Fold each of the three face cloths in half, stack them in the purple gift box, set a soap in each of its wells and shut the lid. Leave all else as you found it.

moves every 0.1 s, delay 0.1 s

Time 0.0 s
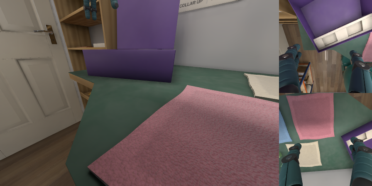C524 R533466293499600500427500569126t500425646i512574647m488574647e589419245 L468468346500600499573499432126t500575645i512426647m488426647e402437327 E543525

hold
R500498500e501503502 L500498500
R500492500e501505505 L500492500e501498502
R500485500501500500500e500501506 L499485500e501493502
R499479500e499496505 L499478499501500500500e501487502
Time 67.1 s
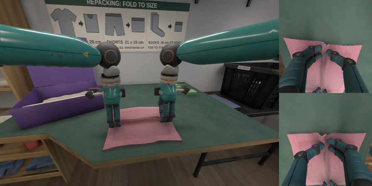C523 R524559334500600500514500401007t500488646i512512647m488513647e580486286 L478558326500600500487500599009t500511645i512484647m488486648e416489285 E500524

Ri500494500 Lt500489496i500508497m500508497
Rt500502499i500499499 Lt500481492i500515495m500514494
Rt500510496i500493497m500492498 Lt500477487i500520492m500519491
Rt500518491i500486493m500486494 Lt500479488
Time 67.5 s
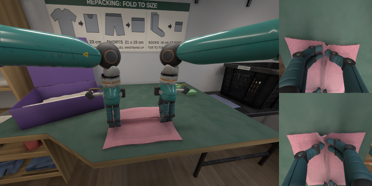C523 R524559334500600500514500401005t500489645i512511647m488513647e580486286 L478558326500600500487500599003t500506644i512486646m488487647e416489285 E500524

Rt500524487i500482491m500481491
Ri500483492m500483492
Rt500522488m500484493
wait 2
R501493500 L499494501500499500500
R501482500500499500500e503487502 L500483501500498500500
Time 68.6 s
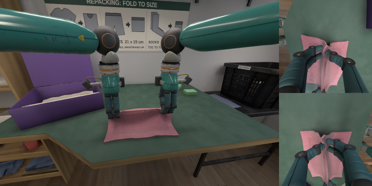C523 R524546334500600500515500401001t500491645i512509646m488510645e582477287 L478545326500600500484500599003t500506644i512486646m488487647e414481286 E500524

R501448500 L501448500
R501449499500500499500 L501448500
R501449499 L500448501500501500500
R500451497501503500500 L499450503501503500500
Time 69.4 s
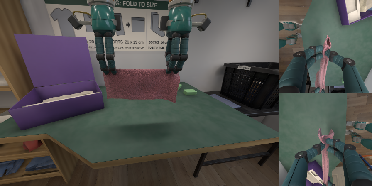C523 R525509330500600507501507400001t500491645i512509646m488510645e587459286 L478508330500600506499494600003t500506644i512487646m488487646e414463287 E500524

L500501501500501500500m500518492
R500501500500500500500
hold
hold
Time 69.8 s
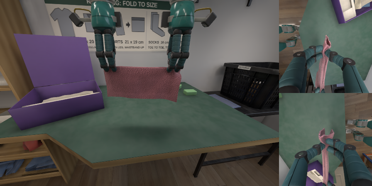C523 R525508330500600507500507400001t500491645i512509646m488510645e587459286 L478508330500600507501493600003t500506644i512487646m488487646e414463287 E500524

hold
hold
R500502501 L498501500
L498502500
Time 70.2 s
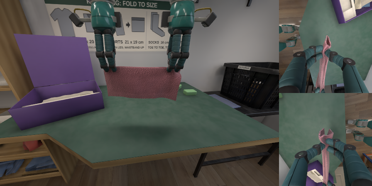C523 R525509330500600507500507400001t500491645i512509646m488510645e587459286 L478508330500600507500493600003t500506644i512487646m488487646e414463287 E500524

hold
hold
hold
hold
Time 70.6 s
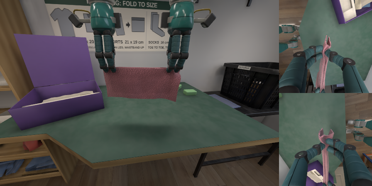C523 R525509330500600507500507400001t500491645i512509646m488510645e587459286 L478508330500600507500493600003t500506644i512487646m488487646e414463287 E500524

B503501504
B512503515
R499501501 B523507530
B533511544
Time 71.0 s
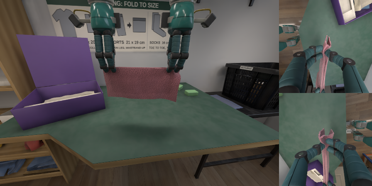C523 R525509330500600508500508400001t500491645i512509646m488510645e585459290 L478508330500600507501493600003t500506644i512487646m488487646e411463289 E500524

B542514556
B549517565
B553518571
B554519573
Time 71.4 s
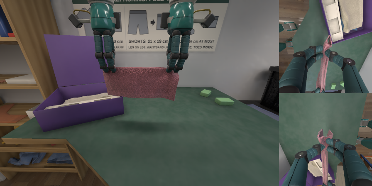C523 R525509330500600507500507400001t500491645i512509646m488510645e583459292 L477508330500600507501493600003t500506644i512487646m488487647e410463288 E500524

B554519573
B551518569
B545516561
B538513551
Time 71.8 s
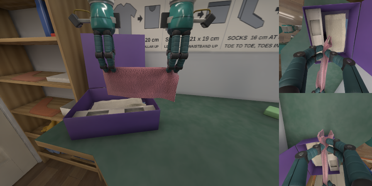C523 R525509330500600507500507400001t500492645i512509646m488510645e584459290 L478508330500600507501493600002t500506644i512487646m488487647e411463287 E500524

B529509539
B518506525
B507502510
hold
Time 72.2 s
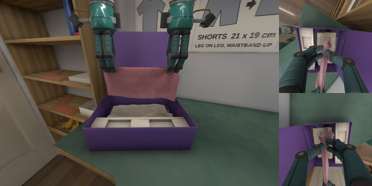C523 R525509330500600507500507400000t500492645i512509646m488510645e587459285 L478508330500600507501493600002t500506644i512487646m488487647e414463287 E500524

hold
hold
hold
hold
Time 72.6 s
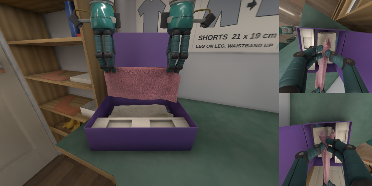C523 R525509330500600507500507400000t500492645i512509646m488510645e587459286 L478508330500600507501493600002t500506644i512487646m488487646e413463287 E500524

hold
hold
hold
L499500501
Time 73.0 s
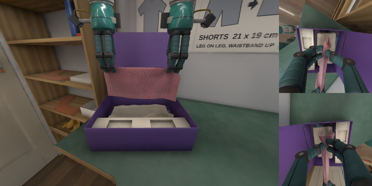C523 R525509330500600507500507400000t500492645i512509646m488510645e587459286 L478508330500600507501493600002t500506644i512487646m488487646e414463287 E500524

R500500500 L500500500
hold
hold
hold
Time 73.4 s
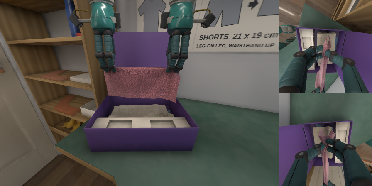C523 R525509330500600507500507400000t500492645i512509646m488510645e587459286 L478508330500600507501493600002t500506644i512487646m488487646e414463287 E500524

R500506513505500500500 L499507511504500500500
R500512527510500500500 L499515523509500500500
R499517534512500500500 L499520530511500500500i500516493
R499517536513500500500 L498520531511499500500
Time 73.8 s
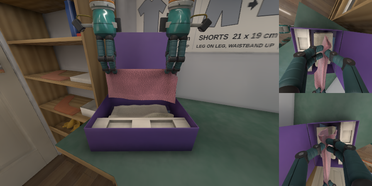C523 R525512337500599516500516401000t500492645i512509646m488509645e586461287 L478512336500599515501485599002t500507644i512488646m488487646e414466288 E500524

R499518537514500500500 L498521531512499500500
R500520534514500500500 L499523528512500501500
R500524523511500500500 L499526520510500501500
R500527511508500501500 L499529510506499500500
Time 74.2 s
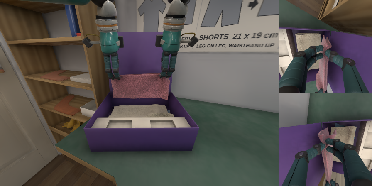C523 R524520352501594534500534406000t500491645i512508645m488509645e583467287 L478521349500595531501469595002t500507644i512488646m488487646e415471288 E500524

R501525499503500500500 L500526498
R501520490498500500500 L500523489498500500500
R500516484494499500500 L499517484494500500500
R501514481492500500500 L500515482492500500500
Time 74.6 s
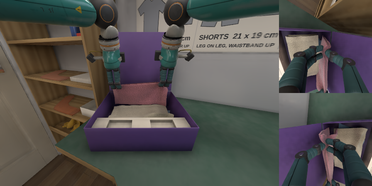C523 R524530350500594535500535406000t500491645i512508645m488509645e585471287 L478531347500595531500469595002t500507644i512488646m488487646e414476287 E500524

R501514480490500500500 L500514481491500500500
R501514480490500500500 L500515481491500500500
R500516481490500500500 L500517482491500500500
R500517481490500500500e499505500 L500518482491499500500
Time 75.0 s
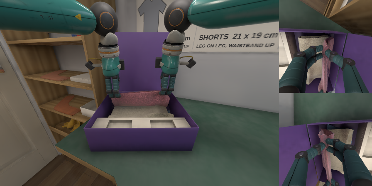C523 R524536342500598522500522402000t500491645i512508645m488509645e585474286 L478538339500598519501481598002t500507644i512487646m488487646e414479286 E500524

R500517482490500500500 L499518483491499500500
R500516484490500500500 L499517484491500500500
R500517485489500500500 L500517486491500500500
R501515488490500500500 L500516488492500500500
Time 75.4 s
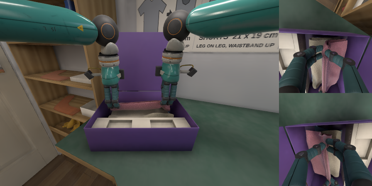C523 R524544334500600507500507400000t500492645i512509646m488509646e584477286 L477545332500600506500494600002t500506644i512487646m488487646e415483286 E500524

R501509493494500500500 L500510493495500500500
hold
hold
Lt500480489
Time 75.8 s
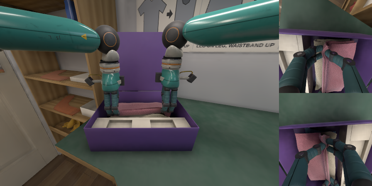C523 R524547331500600500500500400000t500492645i512509646m488510646e583479286 L478548329500600500500500600002t500506644i512487646m488487646e416484286 E500524

hold
Rt500519489i500485493m500486493 Lt500482490i500515493m500517493
Rt500508495i500494497m500495497 Lt500493495i500507496m500508496
Rt500492500i500508500m500507500 Lt500509500i500496499m500496499
Rt500485501i500514501m500513501 Lt500517501i500490500m500490500
Rt500484501i500514501m500513501 Lt500518502i500490501m500490501
Rt500490501
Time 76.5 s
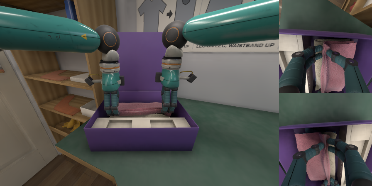C523 R525547331500600500499500400019t500482645i512518646m488518646e583479286 L477548329500600500500500600020t500518644i512481646m488481646e416484286 E500524

Ri500503500m500503500 Lt500504500i500497500m500497500
Rt500499500
R500498499498500500500t500501500 L500498499498500499500t500499500
R500493496493499500500t500501500 L501493496493500499500t500501500
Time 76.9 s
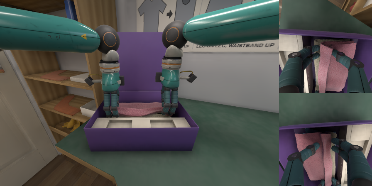C523 R525547331500600500500500400031t500475645i512523647m488524646e583479286 L477548329500600500500500600031t500525645i512477646m488477646e416484286 E500524

R499487493490499500500 L501487493490500500500t500498500i500502500m500503500
R500482490491500500500 L501481490490500500500t500494499i500505499m500505499
R500475490494500500500 L500475490494500500500t500493498i500505499m500506499
R501465493500500500500 L500465493501500500500t500501501i500499501m500498501
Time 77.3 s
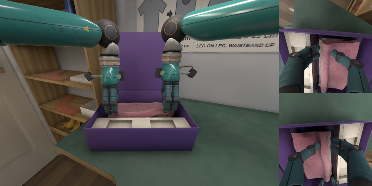C523 R524540327500599487500487401030t500476645i512523647m488524646e582476287 L478542325500599487500513599025t500521645i512479646m488480646e417481287 E500524

R495461495505506499500 L495461499505499500500i500497501m500496501
R481467493507518499500 L484466507507497500500
R467479490507529499500e487486505 L473476514507495500500
R458492489505536499500 L467489518505494501500t500501500
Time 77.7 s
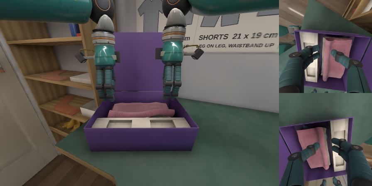C523 R519526325499600495482495402030t500476645i512523647m488524646e581468288 L473527327500600495497505600029t500523646i512478647m488477647e409473286 E500524

R458501491503537499500 L468498518503494501500
R466504493502530499500 L475502514502495500500
R477503495501520499500 L484501509502496500500
R489501498500510500500 L493500504
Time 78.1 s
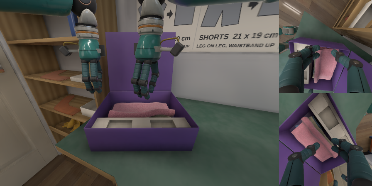C523 R503526321500600500440500420030t500476645i512523647m488524646e570469291 L461526334500600499489501599030t500524646i512478647m488477647e404472283 E500524

hold
hold
hold
hold
